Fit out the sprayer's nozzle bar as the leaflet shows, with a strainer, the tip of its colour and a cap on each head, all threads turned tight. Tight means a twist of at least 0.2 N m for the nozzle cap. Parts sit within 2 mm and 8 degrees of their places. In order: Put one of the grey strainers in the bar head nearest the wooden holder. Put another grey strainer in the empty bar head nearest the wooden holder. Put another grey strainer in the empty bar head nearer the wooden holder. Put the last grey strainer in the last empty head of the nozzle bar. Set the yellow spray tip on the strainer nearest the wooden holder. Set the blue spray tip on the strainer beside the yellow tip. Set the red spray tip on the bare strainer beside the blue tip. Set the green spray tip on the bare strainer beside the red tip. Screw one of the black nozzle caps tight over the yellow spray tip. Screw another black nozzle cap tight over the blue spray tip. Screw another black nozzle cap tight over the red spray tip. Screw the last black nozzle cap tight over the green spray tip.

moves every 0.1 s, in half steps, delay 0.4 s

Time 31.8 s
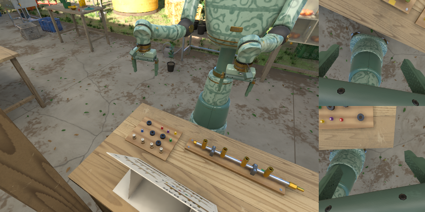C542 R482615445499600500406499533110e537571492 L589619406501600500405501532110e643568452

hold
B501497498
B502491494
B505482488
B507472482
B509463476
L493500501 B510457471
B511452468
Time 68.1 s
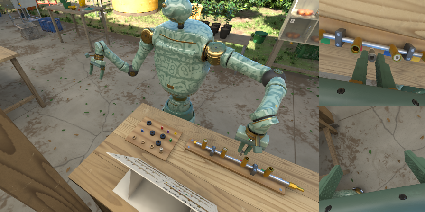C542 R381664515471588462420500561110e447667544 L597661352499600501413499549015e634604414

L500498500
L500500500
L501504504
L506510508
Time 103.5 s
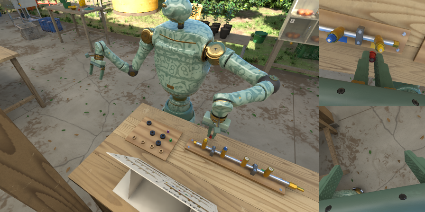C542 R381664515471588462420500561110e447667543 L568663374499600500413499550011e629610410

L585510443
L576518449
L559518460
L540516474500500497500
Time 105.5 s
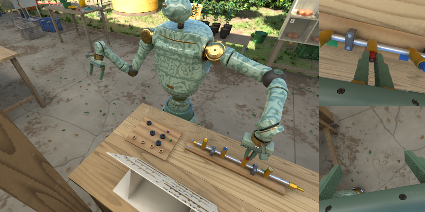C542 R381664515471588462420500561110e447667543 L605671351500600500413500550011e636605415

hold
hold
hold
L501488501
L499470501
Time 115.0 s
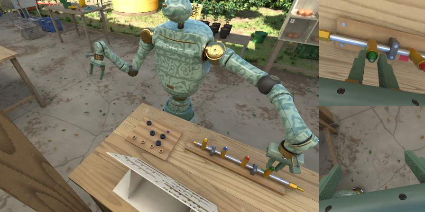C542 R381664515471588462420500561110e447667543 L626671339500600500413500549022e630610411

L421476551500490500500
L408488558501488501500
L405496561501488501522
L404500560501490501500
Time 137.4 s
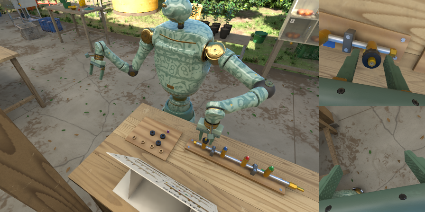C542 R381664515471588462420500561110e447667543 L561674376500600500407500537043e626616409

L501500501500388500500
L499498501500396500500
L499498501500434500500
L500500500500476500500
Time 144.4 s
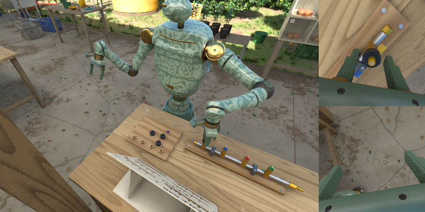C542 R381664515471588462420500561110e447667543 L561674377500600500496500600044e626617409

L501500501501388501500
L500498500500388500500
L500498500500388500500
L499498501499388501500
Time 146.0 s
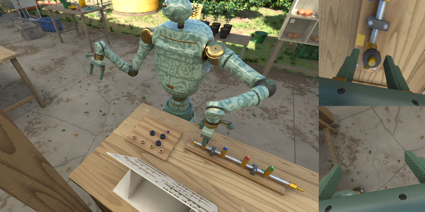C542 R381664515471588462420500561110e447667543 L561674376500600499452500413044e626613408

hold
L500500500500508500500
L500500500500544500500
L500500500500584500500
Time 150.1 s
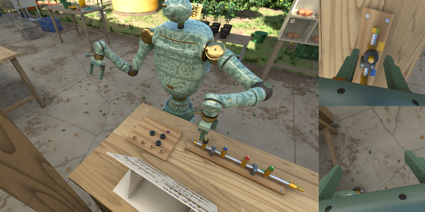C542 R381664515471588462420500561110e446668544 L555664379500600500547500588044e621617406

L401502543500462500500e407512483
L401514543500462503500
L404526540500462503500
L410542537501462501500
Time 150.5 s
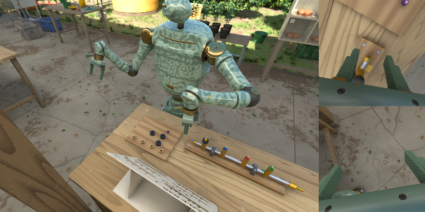C542 R381664515471588462420500561110e447667544 L531662388501600500518500598044e598621398

L418556534501462501500
L427566531500462503500
L436566527499464501500e441544529
L452552520499470501500
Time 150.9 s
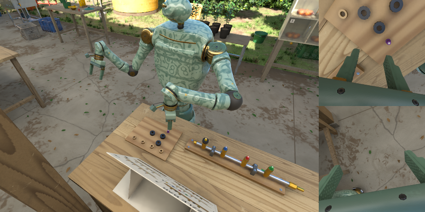C542 R381664515471588462420500561110e447668544 L512666396500600500493500600044e583623396

L468536516500478503500
L484520507500488503500
hold
hold
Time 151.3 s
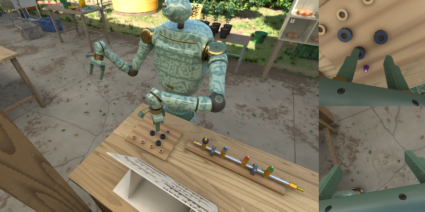C542 R381664515471588462420500561110e447667544 L496679402501600500466500594044e567630401

hold
hold
L501514499
L500530497
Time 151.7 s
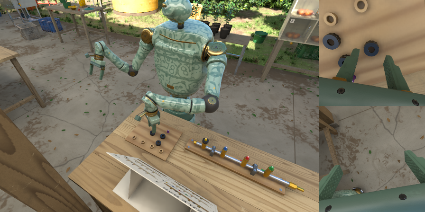C542 R381664515471588462420500561110e447667543 L491684404500600500457500590044e563633403

L499540499
L500538500
L501528501
L500518500500500500500
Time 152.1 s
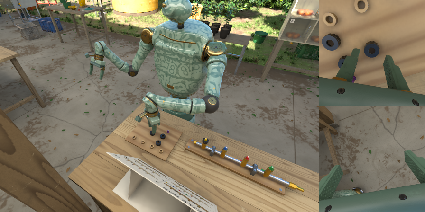C542 R381664515471588462420500561110e447667543 L492686404500600500457500590044e564634403

L500508500
hold
hold
L501498501500500500481
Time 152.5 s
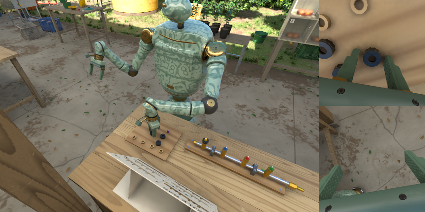C542 R381664515471588462420500561110e447667543 L491694404500600500457500590044e563638406

hold
hold
hold
hold
L500500500500500500494
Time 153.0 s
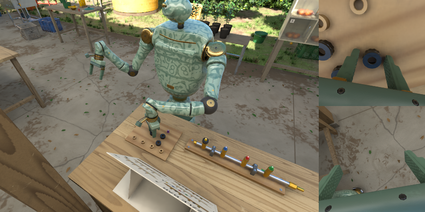C542 R381664515471588462420500561110e447667543 L491694404500600500457500590036e563638406

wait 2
L500482500500492500500
L503462500500484500500
L510438496500476500500
L524424490500470500500
L541418481500466500500
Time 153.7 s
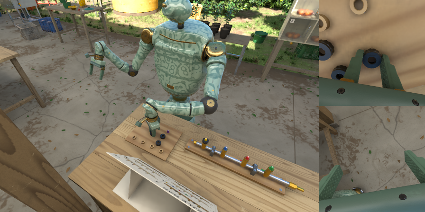C542 R381664515471588462420500561110e447667543 L491694404500600500456500590030e563638406

L556422474501466499500
L569432467501466499500
L579444463501466499500
L588458460501466499500e585470488
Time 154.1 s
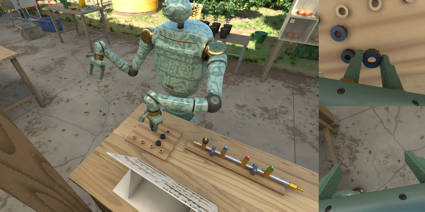C542 R381664515471588462420500561110e447667543 L495680402499600500440500580030e566631402

L593472457501466499500
L597486456501466499500
L596494454500466500500
L595500456500466500500
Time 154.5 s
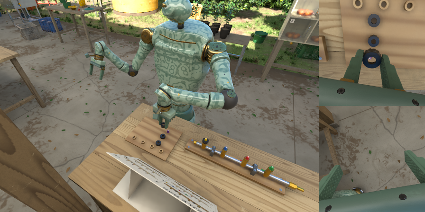C542 R381664515471588462420500561110e447667543 L510666395500600500421500562030e579620396

L595500456500466500500
L597500456501466499500
L597500456501466499500
L595500456500466500500
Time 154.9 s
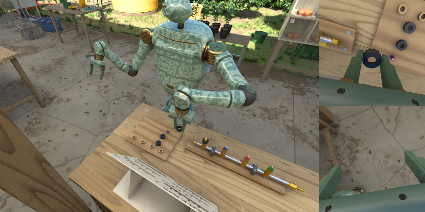C542 R381664515471588462420500561110e446668544 L530663386499600500408499540030e599616397

L593500457499466499500
L595500456499466499500
L595502456500466500500
L590502457500466500500
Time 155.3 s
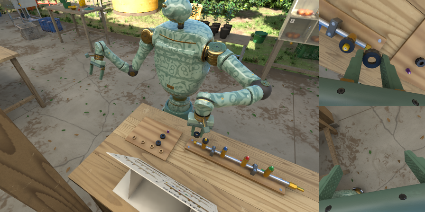C542 R381664515471588462420500561110e446668544 L553664375499600500401499512030e620610404

L582506463500468500500
L562506471500474500500
L542504480499482499500
L521502490499490499500
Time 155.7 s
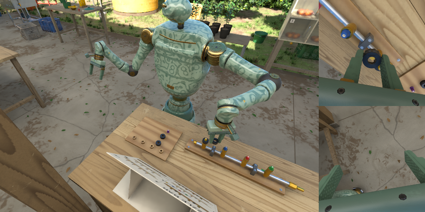C542 R381664515471588462420500561110e446668544 L571664367499600500401499490030e628607409

hold
hold
hold
L497506508
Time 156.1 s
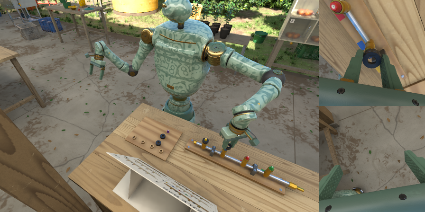C542 R381664515471588462420500561110e446668544 L583665361500600500404499473030e634604413

L496512516
L497516514
L497518511
L499520507
L500520503
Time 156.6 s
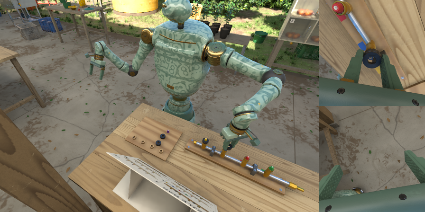C542 R381664515471588462420500561110e446668544 L583666362500600500404500472030e634604413

L500518500
L500516500
L500514500
L501512501500508500500
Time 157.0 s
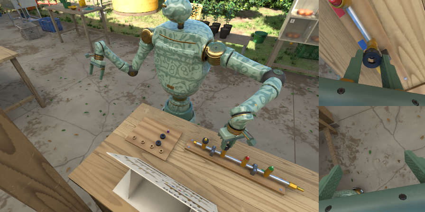C542 R381664515471588462420500561110e446668544 L583670364500600500404500472030e634604414

L500506503501546501500
L500506503503588500500
L500504503501608499500
L500504503500614500500
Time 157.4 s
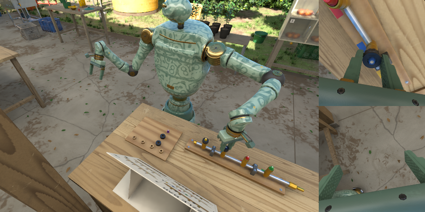C542 R381664515471588462420500561110e446668544 L583673364500600499404500472031e634605414

L500504503500614500500
L500504503501614499500
L500504503501614499500
L500504503500614500500
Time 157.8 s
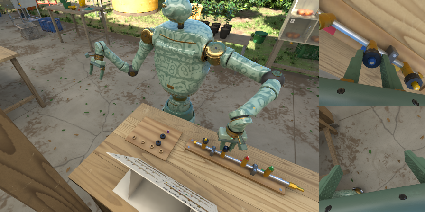C542 R381664515471588462420500561110e447668544 L583673364500600500403500525030e634606414

L500504503500614500500
L500504503500614500500
L500504503500614500500
L500504503499614499500
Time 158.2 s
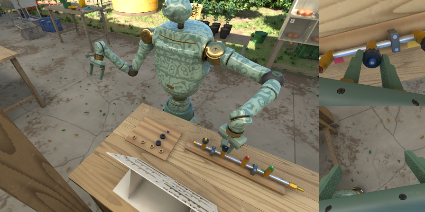C542 R381664515471588462420500561110e446668544 L583673364500600500454500589030e634606413

L500504503499614499500
L500504503500614500500
L500504503500614500500
L500504503500614500500
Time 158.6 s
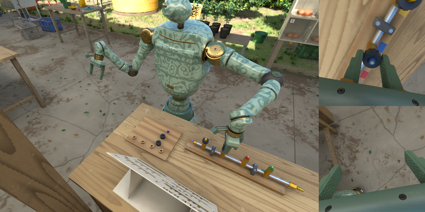C542 R381664515471588462420500561110e446668544 L583674364500600500544500590030e634607413

L500504503500614500500
L500504503500614500500e500496500
L500504503500614500500
L500504503500614500500
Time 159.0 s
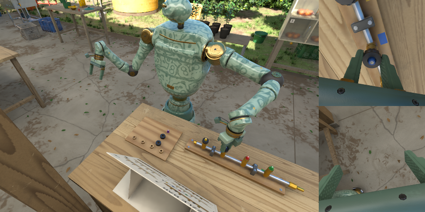C542 R381664515471588462420500561110e446668544 L583674364500600500593500537030e634607414

L500504503500614500500
L500504503500606500500
L500504503500568500500
L500504503500526500500
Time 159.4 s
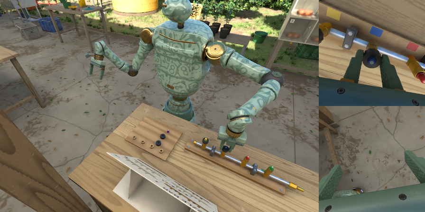C542 R381664515471588462420500561110e447667543 L583674364500600499590499456030e634607414

hold
hold
L500502503500500500514
hold
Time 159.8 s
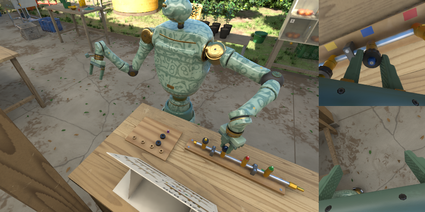C542 R381664515471588462420500561110e447667543 L583674364500600499539499408030e634607414

L500500500
hold
L500500500500494500500
L500500500500454500500
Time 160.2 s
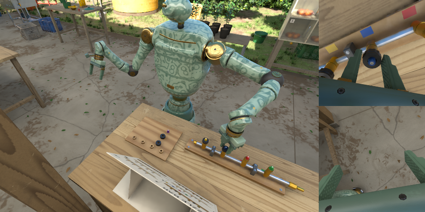C542 R381664515471588462420500561110e447667543 L583674364500600500539500408044e634607414

L501498501500412500500
L501498501500392500500
L500498500500390500500
L500500500500388500500
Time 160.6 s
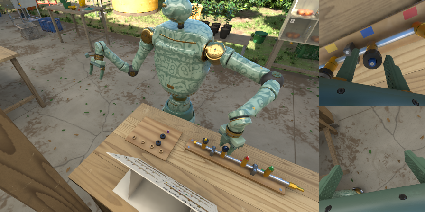C542 R381664515471588462420500561110e447667543 L583674364500600500544500410044e634607414

L500500500500388500500
L500500500500388500500
L499500501501388501500
L500498503501388501500
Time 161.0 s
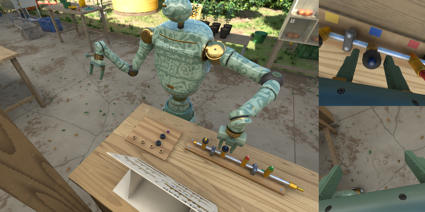C542 R381664515471588462420500561110e447667543 L583674364500600500595499468044e634607414

L501498501500388500500
L501500501500388500500
L500500500500390500500
L500498500501390499500
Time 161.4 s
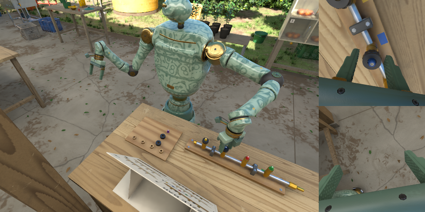C542 R381664515471588462420500561110e447667543 L583674364500600500587500549044e634607414

L500498500501388499500
L500500500500388500500
L500500500500388500500
L501498501500388500500
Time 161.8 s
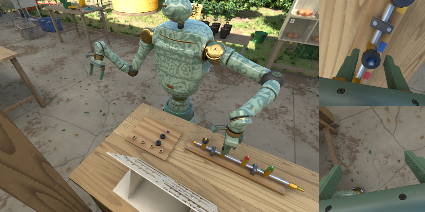C542 R381664515471588462420500561110e447667543 L583674364500600500523500597044e634607414

L500500500500388500500
L500500500500388500500
L500500500500388500500
L501498501500388500500e503488500
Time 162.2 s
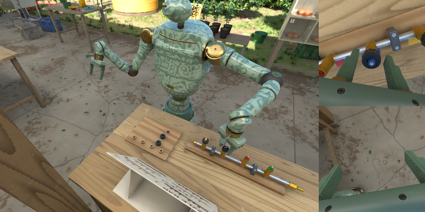C542 R381664515471588462420500561110e447667543 L583674364500600500443500582044e634607413

L501498501499388501500
L500498500499388501500
L499500501501388501500
L500500500501390501500
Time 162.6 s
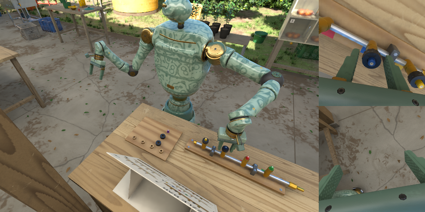C542 R381664515471588462420500561110e447667543 L583674364500600500401500513044e634607413

L501500501500388500500
L501498501500388500500
L500498500500396500500
L500498500500436500500
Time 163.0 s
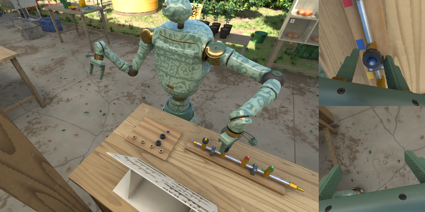C542 R381664515471588462420500561110e446667544 L583674364499600500424500435044e634605413

L500500500500476500500
hold
hold
L501498501500502500481
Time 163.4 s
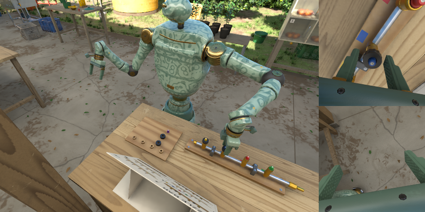C542 R381664515471588462420500561110e446667544 L583674364500600500492500400044e634605413

hold
hold
hold
L500500503500508500494
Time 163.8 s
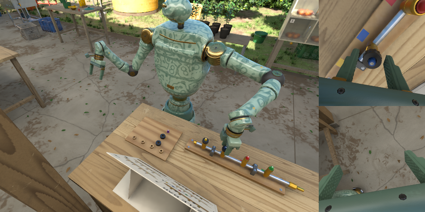C542 R381664515471588462420500561110e447667544 L583674364500600500494500400042e634605413

L500500503500546500500
L500500503500588500500
L500498503500608500500
L500498503500614500500
L500498503500614500500
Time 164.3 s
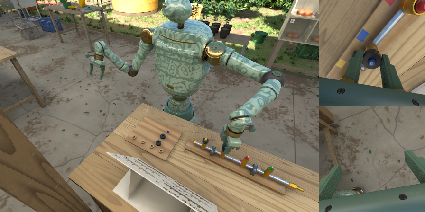C542 R381664515471588462420500561110e447667544 L583674364500600499492499400030e634605413

L500498503500614500500
L500498503500614500500
L500498503500614500500
L500498503500614500500
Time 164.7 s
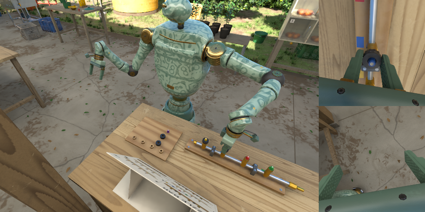C542 R381664515471588462420500561110e447668544 L583674364500600500428500430030e634606414

L500498503500614500500
L500498503500614500500
L500498503500614500500
L500498503500614500500
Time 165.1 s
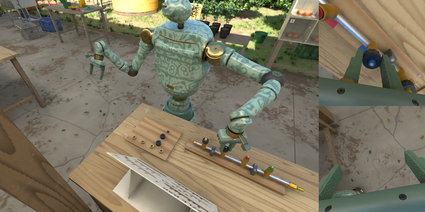C542 R381664515471588462420500561110e446667544 L583674364500600500400500507030e634606413

L500498503500614500500
L500498503500612500500
L500498503500614500500
L500498503500614500500e500496500
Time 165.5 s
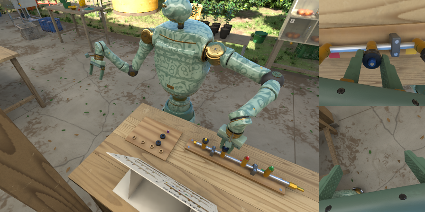C542 R381664515471588462420500561110e446667544 L583674364500600500438500579030e634607414

L500498503500614500500
L500498503499614501500
L500498503499614501500
L500498503500614500500
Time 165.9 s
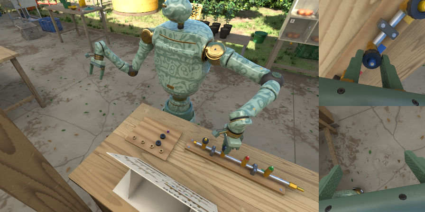C542 R381664515471588462420500561110e446667544 L583674364500600501517499599030e634607413

L500498503500614500500
L500498503500614500500
L500498503500612500500
L500498503500614500500
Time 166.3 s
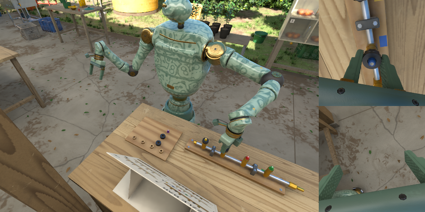C542 R381664515471588462420500561110e447667543 L583674364500600500584500554030e634607414

L500498503500614500500
L500498503500614500500
L500498503500606500500
L500496503500568500500
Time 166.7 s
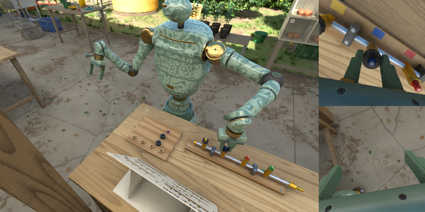C542 R381664515471588462420500561110e447667543 L583674364500600500596500474030e634607414

hold
hold
hold
L500496503500502500514
